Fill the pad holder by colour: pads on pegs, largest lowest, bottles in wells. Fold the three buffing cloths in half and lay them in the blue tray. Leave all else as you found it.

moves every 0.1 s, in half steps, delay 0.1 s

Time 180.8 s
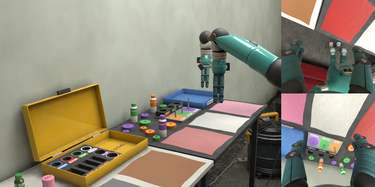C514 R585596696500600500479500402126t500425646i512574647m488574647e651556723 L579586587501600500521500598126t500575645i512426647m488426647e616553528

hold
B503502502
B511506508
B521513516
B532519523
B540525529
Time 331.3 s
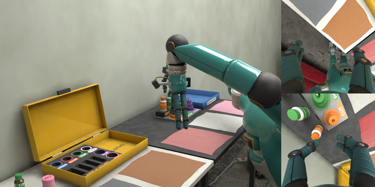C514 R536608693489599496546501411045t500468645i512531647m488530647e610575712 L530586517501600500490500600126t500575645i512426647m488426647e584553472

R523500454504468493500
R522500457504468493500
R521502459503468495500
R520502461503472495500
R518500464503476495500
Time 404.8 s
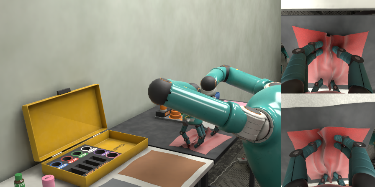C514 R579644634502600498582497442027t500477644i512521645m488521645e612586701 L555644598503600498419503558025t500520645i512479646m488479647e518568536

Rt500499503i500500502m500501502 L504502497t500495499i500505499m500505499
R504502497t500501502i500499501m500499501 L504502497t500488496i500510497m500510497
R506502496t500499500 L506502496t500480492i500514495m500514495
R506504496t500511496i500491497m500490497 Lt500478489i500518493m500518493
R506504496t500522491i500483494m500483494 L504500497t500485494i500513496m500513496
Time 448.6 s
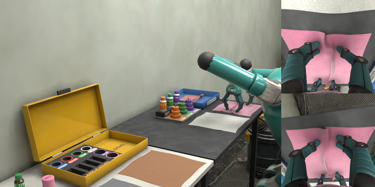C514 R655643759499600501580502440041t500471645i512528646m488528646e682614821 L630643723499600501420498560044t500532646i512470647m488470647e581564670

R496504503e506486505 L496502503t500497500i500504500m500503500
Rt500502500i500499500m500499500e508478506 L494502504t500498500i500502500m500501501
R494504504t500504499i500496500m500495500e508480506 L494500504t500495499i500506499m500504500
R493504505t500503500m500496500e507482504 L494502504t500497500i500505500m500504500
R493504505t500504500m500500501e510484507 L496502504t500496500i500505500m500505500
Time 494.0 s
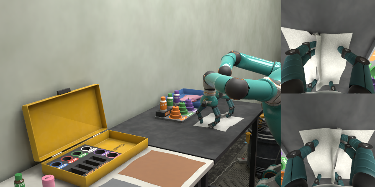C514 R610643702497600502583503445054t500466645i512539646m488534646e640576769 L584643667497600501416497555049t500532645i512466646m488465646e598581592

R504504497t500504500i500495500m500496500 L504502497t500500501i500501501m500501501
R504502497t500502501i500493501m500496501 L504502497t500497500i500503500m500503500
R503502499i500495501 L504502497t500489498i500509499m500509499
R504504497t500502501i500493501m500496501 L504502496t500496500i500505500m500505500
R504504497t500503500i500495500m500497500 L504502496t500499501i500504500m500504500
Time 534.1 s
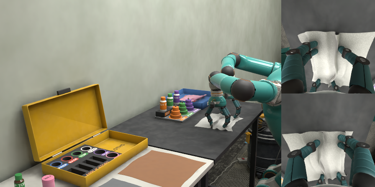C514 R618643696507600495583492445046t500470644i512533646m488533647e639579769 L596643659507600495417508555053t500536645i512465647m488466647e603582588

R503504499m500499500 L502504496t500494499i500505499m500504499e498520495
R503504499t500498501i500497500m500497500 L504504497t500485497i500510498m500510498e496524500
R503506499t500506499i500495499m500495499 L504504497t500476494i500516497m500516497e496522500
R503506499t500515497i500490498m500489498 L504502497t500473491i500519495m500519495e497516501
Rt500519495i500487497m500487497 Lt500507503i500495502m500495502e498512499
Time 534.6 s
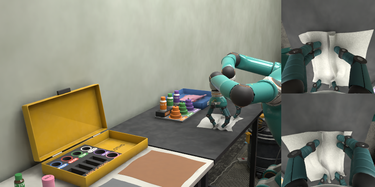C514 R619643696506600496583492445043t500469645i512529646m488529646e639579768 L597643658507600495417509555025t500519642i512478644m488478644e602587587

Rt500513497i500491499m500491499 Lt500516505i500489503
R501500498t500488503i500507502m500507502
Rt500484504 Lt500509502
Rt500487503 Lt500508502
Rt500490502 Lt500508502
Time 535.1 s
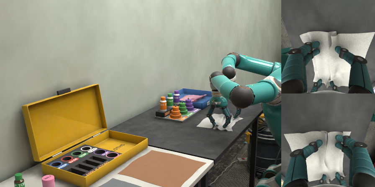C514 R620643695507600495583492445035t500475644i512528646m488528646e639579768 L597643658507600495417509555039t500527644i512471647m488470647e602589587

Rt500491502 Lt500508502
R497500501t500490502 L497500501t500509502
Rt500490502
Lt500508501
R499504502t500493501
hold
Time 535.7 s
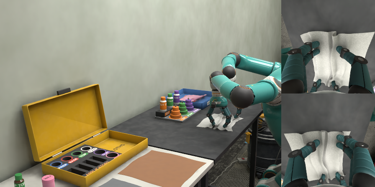C514 R620643695507600495583492445043t500469645i512530646m488529647e639578768 L597643658507600495417509555044t500531646i512470647m488470647e602589587

hold
R496506503 L497504501
Rt500499501i500499500m500499500 Lt500503500
R499508502t500506499i500495499m500495499 Lt500494499i500505499m500505499
Rt500514497i500489498m500488498 L496504503t500486497i500511498m500511498
R503508499t500523492i500482495m500481495 L496504503t500477493i500518495m500518495
R506506496t500526490i500481494m500481494 L497502501500500500500t500476492i500518495m500518495
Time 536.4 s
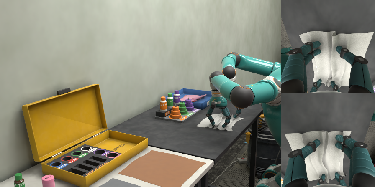C514 R619643695506600496583492445036t500472644i512525646m488525646e639578768 L597643658507600495417508555036t500527645i512475646m488475646e602589587

Rt500493503i500505502m500506502 L497500501502500501500t500506503i500495502m500495502
R503500499t500486507i500510504m500511504 L496500503t500513506i500491504m500491504e503490499
R500500500502500501500m500511504 L496502503502500501500
R496500503t500494503i500503501m500502501 L496502503t500503502i500499501m500499501
R494502504501500503500t500500501i500497500m500496500 L496502503501500503500t500503502
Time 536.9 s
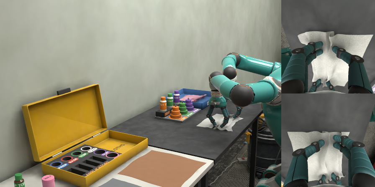C514 R621643695507600496583492445023t500482643i512522646m488522646e639578768 L596643659507600496417508555024t500519644i512478646m488478646e603587587

Rt500506498i500492498m500492498 L494502504t500501501i500503500m500503500
R496502504502500501500t500514495i500486496m500486496 Lt500498500i500503499m500503499
R496502504502500501500t500520491i500482494m500482493 L496504503502500501500t500491497i500508497m500508497
Ri500486495 L496504503t500484493i500514495m500514495
R497500501501500503500t500509497i500491498m500491498 L497502501501500503500t500480490i500517494m500517494
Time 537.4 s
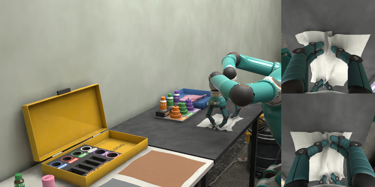C514 R620644695505600497584494445000t500493640i512510643m488509643e639578768 L595644659505600497416506555016t500516644i512482645m488482645e602587587

R495500502t500506499i500494499m500494499 L497500501t500483492i500514495m500515495
R495500502501500503500t500507498i500493498m500493498 L496500503501500503500i500512496m500512496
R496502503m500492498 Le497506501
R496502503502500501500t500505499i500494499m500494499 L497500501502500501500t500489495i500510497m500510496
R496502503502500501500t500502500i500496499m500496499 L497500501t500491497i500508498m500508498
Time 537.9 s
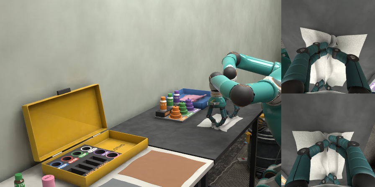C514 R619644696503600498584496445000t500494641i512509644m488508644e639578768 L594644660503600497416504555000t500505640i512492643m488492643e602588587

Rt500500501i500498500m500497500 Lt500494498i500506498m500506498
R499502502t500499501i500499500m500498500 Lt500496499i500504499m500505499
Rt500498501m500499500 Lt500499501i500502500m500503500
Rt500498501i500500501 Lt500501501i500501500m500501500
Rt500497502i500501501m500500501 Lt500502501i500500501
Rt500497502m500501501 Lt500502502m500500501
Lt500503502i500499501m500499501
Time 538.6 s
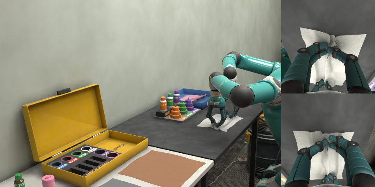C514 R618643696503600498584497445000t500492644i512509645m488509646e639577768 L594644660503600498416503555000t500506643i512491645m488491645e602588587

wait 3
Rt500497501i500501501 L500504500t500503502i500499501m500499501
R500506500e500498500 Le500496500
Re499494497 Le500484500
Re499490497 L499506502e500472500
Re501486498 Le499464502
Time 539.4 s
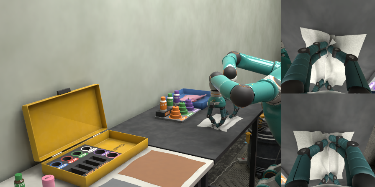C514 R618643696503600498584497445001t500491644i512509646m488509646e639576767 L594644660503600498416503555000t500507644i512491646m488491646e603587587

Re501484498 Le501458503
Re502484496 Le498454504
Re501486498 L500504500e498456504
R499504502 Le499466502
hold
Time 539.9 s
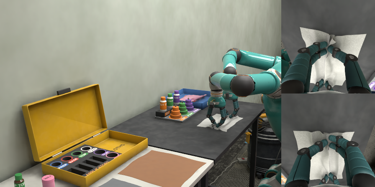C514 R618643696503600498584497445001t500491644i512509646m488509646e640572767 L594644660503600498416504555000t500507644i512490646m488490646e602576588

Lt500502501
hold
hold
R494504504502500501500 L495504502501500503500e501488503
R490506506503500504500t500497501i500502500m500502500 L491504504502500505500t500503501e499490502
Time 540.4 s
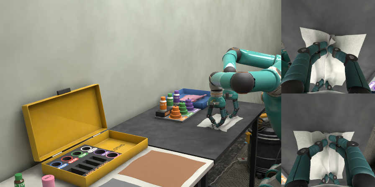C514 R618643696503600498584497445002t500490644i512509646m488509646e640571767 L594644660503600498416503555000t500507644i512490646m488490646e602574588

R493506505504500506500t500493501i500505500m500506500 L491504504504500506500t500508501i500495500m500495500e501502498
R494506504t500495501i500503500m500505500 Lt500507501i500498500m500498500e503514495
R496506503504500504500t500489501i500509501m500511501 L492506503503500504500t500513501i500490500m500490500
Rt500493501i500506501m500507501 L495504502503500504500t500506500i500496500m500496500
R500504500t500487500i500512501m500514501 Lt500513500i500488500m500488500
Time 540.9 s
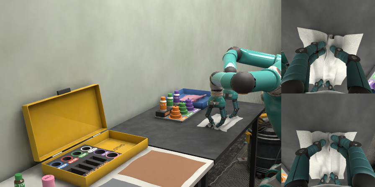C514 R617643697499600501584501445014t500484645i512516646m488514646e640569766 L593643661500600500416500555014t500515645i512484646m488485646e603574587

Rt500491500i500512501m500514501 Lt500511500i500489500m500488500
Ri500513502m500514501 Lt500507500i500488500m500488500
Rt500499500i500512502m500512501 Lt500501500i500490501m500490501
Rt500502500 Li500495501m500495501
Rt500504499i500501501m500500501 Lt500493498i500504500m500504500
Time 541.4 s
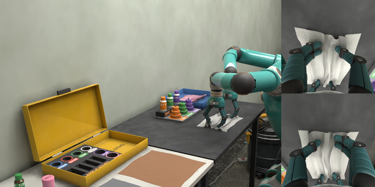C514 R617643697498600501583502445036t500472646i512523646m488526646e640569766 L592644661498600501416498555036t500527645i512475645m488475645e603575587

Rt500509497i500494499m500492499 Lt500485495i500511498m500511498
Rt500514495i500489497m500487497 Lt500481493i500515497m500515497
Rt500513496i500490498m500488498 Lt500488496i500512498m500511498
Rt500506499i500494499m500492499 Lt500496499i500505499
Rt500498501i500501501m500500501 Lt500504502i500498501m500498501
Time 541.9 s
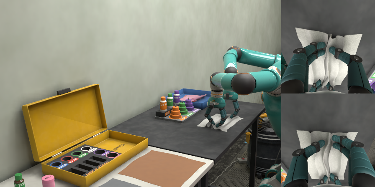C514 R617644697499600501584502445014t500486641i512516644m488517644e640569765 L593644661499600501416498555005t500509639i512487643m488487643e603575587

Rt500489503i500508502m500508502 Lt500513505i500490503m500490503
Rt500486504i500512503m500512503 Lt500518505i500486503m500486503
Rt500488503i500513503m500512502 Li500488503m500488503
Ri500512502m500512502 Li500488502m500488502
R504504497i500512502m500511502 Li500489502m500489502
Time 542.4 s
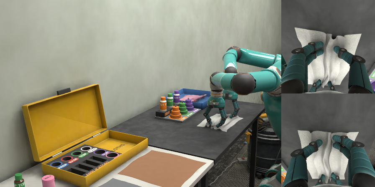C514 R617643697498600501584502445029t500475645i512520645m488521645e640569766 L592644661498600501416498555029t500525645i512479645m488479645e603575587

Ri500511502m500510502 Li500490502m500490502
Rt500497500i500514502m500512502 Lt500504501i500488502m500488502
Ri500514502m500512502 Li500488502m500488502
Ri500513502m500512501 Lt500503500i500488501m500488501
R506506496i500511502m500511501
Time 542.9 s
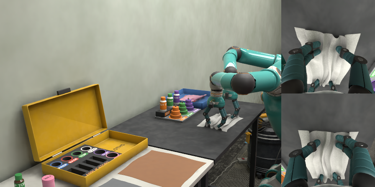C514 R617643697498600501583502445041t500470645i512528646m488528646e640569766 L592643661498600501416498555041t500530646i512472646m488472646e603575587

Rt500497500i500513501m500512501 Lt500503500i500488501m500488501
Ri500514501m500511501 Li500489501m500489501
Rt500495500i500516501m500512501 Lt500505500i500487501m500487501
R506506496i500514501 Lm500488501
Ri500513501 L504506496i500489501
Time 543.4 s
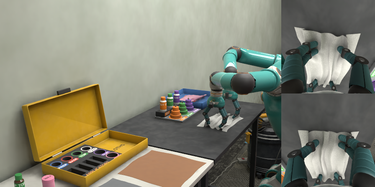C514 R617643697498600501583502445052t500466645i512535646m488535646e640569766 L592643661498600501416498555052t500534646i512465646m488465646e603575587

hold
Rt500497500i500512500m500510500 Lt500503500i500489500m500489500
Rt500497500m500509500 L504506496
R506506496t500495500i500513500m500511499 Lt500505500i500487500m500488500
Rt500496500
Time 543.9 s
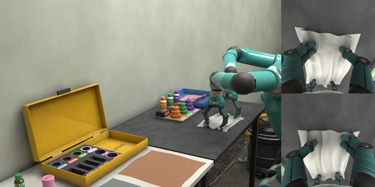C514 R617643697499600501583502445062t500462645i512542646m488541647e640569766 L592643661499600501416498555062t500538645i512459646m488459646e603575587

Rt500494500i500512500m500510499 L504504497501500498500t500505500i500488500m500488500
R504506496t500496500m500505500
Rt500495500i500514500m500499501 L504504497t500505500i500490499m500490499
Ri500514500m500495501 Lt500504500
R506506496i500514500 Lm500496500
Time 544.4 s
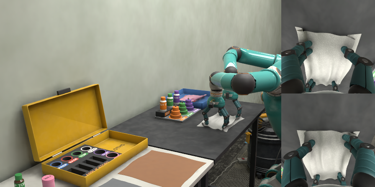C514 R617643697499600501584502445075t500456645i512544646m488551646e640569765 L593643661500600501416499555078t500544645i512450646m488449646e603575587

Rm500495500 Lt500498500i500497500
Rt500499500 Lt500491500i500507501m500507501
R503506499m500496500 Lt500482498i500515501m500516501
Rt500502500i500502500m500498500 Lt500474495i500523499m500523500
Rt500506500i500495500m500497500 Lt500477494i500525498m500524498
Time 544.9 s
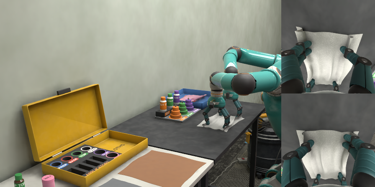C514 R618643696499600501584501445077t500453645i512548647m488546647e640569765 L593643661500600501416500555071t500538645i512451646m488449647e603575587

Rt500509500i500492500m500495500 Lt500487497m500519498
Ri500492500m500495500 Lt500496500i500510499m500513498
Rm500495500 Lt500499502i500505500m500507500
Rt500496500i500497500m500499500 Lt500501503i500502501m500503501
Rt500491500i500501500m500504500 Lt500502502i500500501m500500501
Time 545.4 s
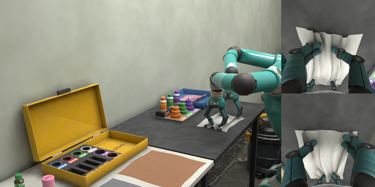C514 R618643696499600501584501445065t500462645i512545646m488543646e640569765 L593644661499600501416499555025t500517642i512476645m488473645e604576587

Lt500502502m500500501
Rm500504500
Ri500500501m500504500 Lt500501501i500499501m500500501
Ri500499501 Lt500501501
R500504500 Lt500499500i500501500m500501500
R499498502m500503501 L497496501498500499500t500494498i500504499m500505499
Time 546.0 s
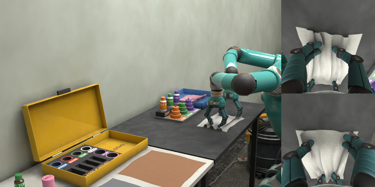C514 R618643696499600501584501445077t500453645i512547646m488546646e640569765 L593643661500600501416499555028t500520645i512476646m488473646e604576587

R497492501500500500500 L494488504t500490496i500508498m500508498
R497482501498500499500m500499500 L496480503498500499500t500492498
R499476502t500494500i500506500m500504500 L500476500t500497500i500503500m500503500
R500472500497500496500t500493500i500507500 L500474500497500496500t500511503i500491502m500492502
R498474499496498494500 L497476501496500494500t500531505i500475503m500477503
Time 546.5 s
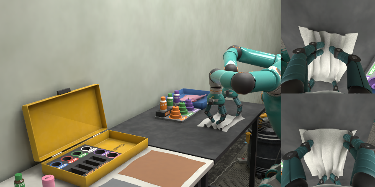C514 R618639697500600500584500445082t500450646i512549647m488550647e640568766 L592639661501600500416501555013t500511643i512483645m488480645e603574587

R492484498496500494500 L496486503496500494500t500537503i500467501m500469501
R488496496 L496494504496500496500t500531500i500473500m500475500
R487500496497500496500 L496498504496500496500i500485499
R487500496496500494500 L494500504498500495500t500508499
R485498495496500494500 L494500504498500495500
